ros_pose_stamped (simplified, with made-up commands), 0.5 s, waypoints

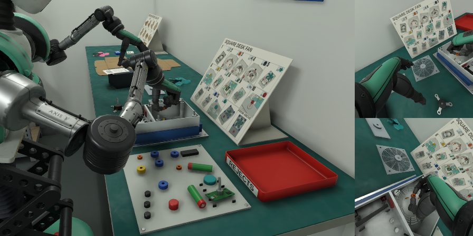R 524 1 53, 0 0 -100, 85 53 0, 2, tips 18 34 106, 19 58 108, 6 44 69, -10 41 61, -21 40 55. L 470 244 170, -3 -30 -95, -100 10 0, 96, tips 15 12 123, 21 -106 124, 4 -106 125, -12 -107 122, -28 -104 102. Base. Camera 288 -856 433, 29 86 -42, 95 -31 2
right_pose: {position: {x: 0.5245, y: 0.0005, z: 0.0531}, orientation: {x: -0.486, y: -0.874, z: 0.002, w: 0.001}}
right_gripper: {position: 0.0022}
right_thumb: {thumb_x: 0.0179, thumb_y: 0.0336, thumb_z: 0.1060}
right_index: {index_x: 0.0189, index_y: 0.0580, index_z: 0.1079}
right_middle: {middle_x: 0.0064, middle_y: 0.0436, middle_z: 0.0685}
right_ring: {ring_x: -0.0097, ring_y: 0.0409, ring_z: 0.0608}
right_little: {little_x: -0.0213, little_y: 0.0404, little_z: 0.0549}
left_pose: {position: {x: 0.4697, y: 0.2443, z: 0.1698}, orientation: {x: 0.664, y: -0.731, z: 0.101, w: 0.115}}
left_gripper: {position: 0.0960}
left_thumb: {thumb_x: 0.0151, thumb_y: 0.0121, thumb_z: 0.1231}
left_index: {index_x: 0.0211, index_y: -0.1057, index_z: 0.1242}
left_middle: {middle_x: 0.0040, middle_y: -0.1062, middle_z: 0.1253}
left_ring: {ring_x: -0.0125, ring_y: -0.1069, ring_z: 0.1215}
left_little: {little_x: -0.0281, little_y: -0.1044, little_z: 0.1022}
base: {forward: 0.0000, left: 0.0000, turn_left: 0.000}

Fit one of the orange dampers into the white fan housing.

right_pose: {position: {x: 0.5256, y: 0.0002, z: 0.0281}, orientation: {x: -0.486, y: -0.874, z: 0.002, w: 0.001}}
right_gripper: {position: 0.0000}
right_thumb: {thumb_x: 0.0181, thumb_y: 0.0346, thumb_z: 0.1058}
right_index: {index_x: 0.0193, index_y: 0.0553, index_z: 0.1067}
right_middle: {middle_x: 0.0063, middle_y: 0.0436, middle_z: 0.0687}
right_ring: {ring_x: -0.0099, ring_y: 0.0408, ring_z: 0.0610}
right_little: {little_x: -0.0210, little_y: 0.0398, little_z: 0.0552}
left_pose: {position: {x: 0.4697, y: 0.2442, z: 0.1697}, orientation: {x: 0.664, y: -0.732, z: 0.101, w: 0.114}}
base: {forward: -0.0002, left: 0.0000, turn_left: 0.000}
